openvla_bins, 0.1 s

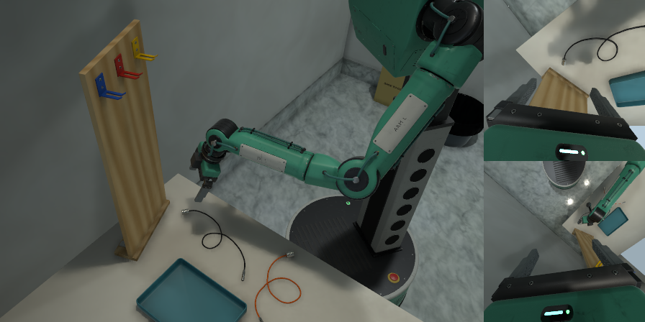R -93 -466 1108, -2 72 70, 29 67 -68, 110. L -136 63 1366, -40 64 66, 19 76 -62, 110. Camera 1163, 2 -72 -70

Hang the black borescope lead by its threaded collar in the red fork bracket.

128 128 128 128 128 128 255 122 134 138 123 131 126 255
